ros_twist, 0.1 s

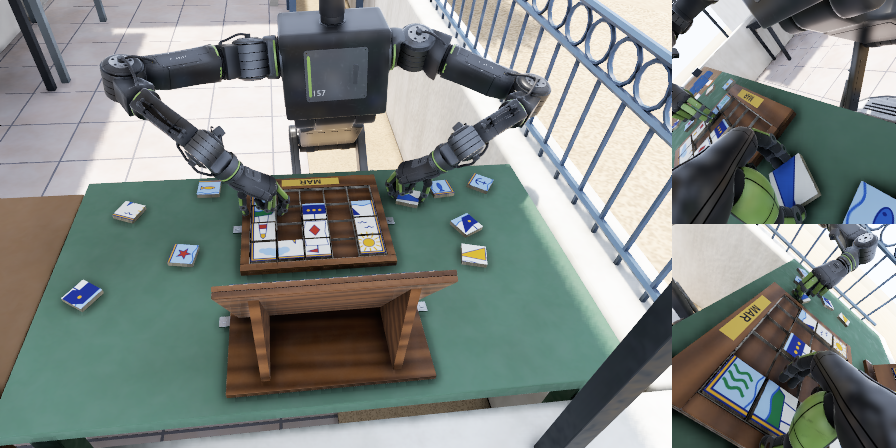R 390 -255 24, -1 0 -100, -1 100 0, 66, tips 15 6 124, 24 87 125, 6 88 125, -10 41 63, -22 39 56. L 346 116 7, -1 0 -100, 39 92 -1, 51, tips 15 -13 124, 23 -79 125, 6 -79 125, -10 -40 63, -21 -40 56. Base. Camera 1236 -197 793, -71 10 -70, 11 99 3

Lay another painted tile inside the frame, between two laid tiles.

right_twist: {linear: {x: 0.000, y: 0.000, z: 0.000}, angular: {x: 0.00, y: 0.00, z: 0.00}}
right_gripper: {position: 0.067}
right_thumb: {thumb_x: 0.000, thumb_y: 0.000, thumb_z: 0.000}
right_index: {index_x: 0.000, index_y: 0.000, index_z: 0.000}
right_middle: {middle_x: 0.000, middle_y: 0.000, middle_z: 0.000}
right_ring: {ring_x: 0.000, ring_y: 0.000, ring_z: 0.000}
right_little: {little_x: -0.008, little_y: -0.001, little_z: 0.010}
left_twist: {linear: {x: 0.000, y: 0.000, z: 0.000}, angular: {x: 0.00, y: 0.00, z: 0.00}}
left_gripper: {position: 0.036}
left_thumb: {thumb_x: 0.000, thumb_y: 0.000, thumb_z: 0.000}
left_index: {index_x: 0.000, index_y: 0.000, index_z: 0.000}
left_middle: {middle_x: 0.000, middle_y: 0.000, middle_z: 0.000}
left_ring: {ring_x: 0.000, ring_y: 0.000, ring_z: -0.017}
left_little: {little_x: -0.004, little_y: 0.002, little_z: -0.017}
cmd_vel: {linear: {x: 0.000, y: 0.000}, angular: {z: 0.00}}
